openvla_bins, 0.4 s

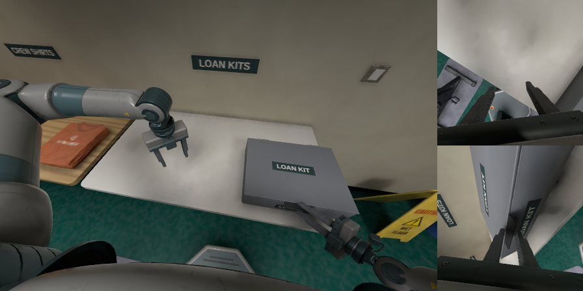R 337 260 595, -44 -29 85, -9 96 28, 29. L -174 51 580, -5 59 81, 86 -39 34, 80. Base. Head 7 49. Camera 728, 0 -66 -75

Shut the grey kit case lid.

130 130 125 129 129 127 58 128 128 128 128 128 128 159 128 128 128 128 128
